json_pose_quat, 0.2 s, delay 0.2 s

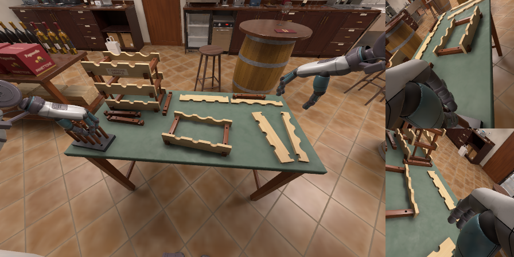R 668 -356 275, 0 0 -100, 77 64 1, 84, tips 21 5 153, 30 110 155, 6 110 154. L 533 503 136, 0 1 -100, -55 84 0, 3, tips 22 -46 153, 30 -68 154, 5 -72 155. Base. Head 5 50. Camera 211 7 592, 64 5 -77, 8 -100 0
{"right": {"position": [0.668, -0.356, 0.275], "rotation": [0.001, 0.426, 0.905, 0.002], "gripper": 0.084, "thumb": [0.021, 0.005, 0.153], "index": [0.030, 0.110, 0.155], "middle": [0.006, 0.110, 0.154]}, "left": {"position": [0.533, 0.503, 0.136], "rotation": [0.002, -0.287, 0.958, 0.003], "gripper": 0.003, "thumb": [0.022, -0.046, 0.153], "index": [0.030, -0.068, 0.154], "middle": [0.005, -0.072, 0.155]}, "base": [0.000, 0.000, 0.000], "head": [0.084, 0.874]}

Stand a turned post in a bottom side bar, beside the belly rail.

{"right": {"gripper": 0.085}, "left": {"position": [0.571, 0.439, 0.160], "rotation": [0.001, -0.283, 0.959, -0.001], "gripper": 0.000, "thumb": [0.023, -0.054, 0.150], "index": [0.030, -0.064, 0.152], "middle": [0.006, -0.068, 0.153]}, "head": [0.082, 0.873]}
